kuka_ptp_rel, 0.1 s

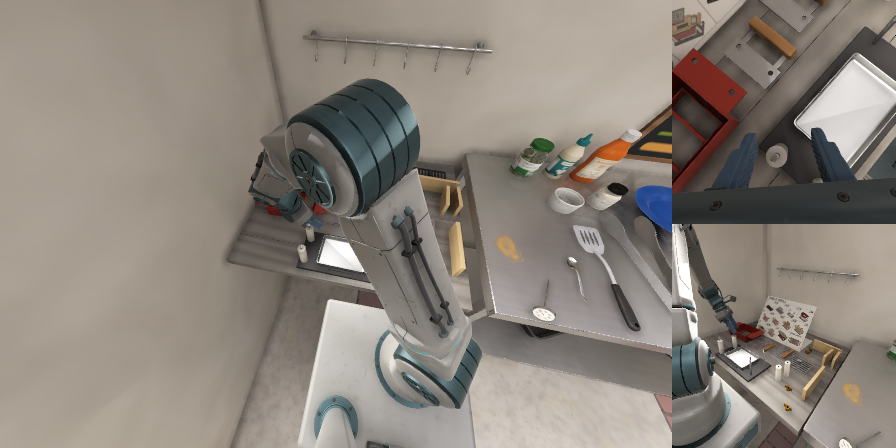R joints -61 28 -6 112 -32 51 123, 395 313 145, 32 -33 -89, -71 -70 0, 52. Torso joints 537. Base. Camera -6 164 717, 56 11 -82, 19 -98 0

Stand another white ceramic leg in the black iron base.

PTP_REL {A1 2.38, A2 -2.51, A3 -0.22, A4 3.48, A5 0.15, A6 -2.76, A7 -3.16}
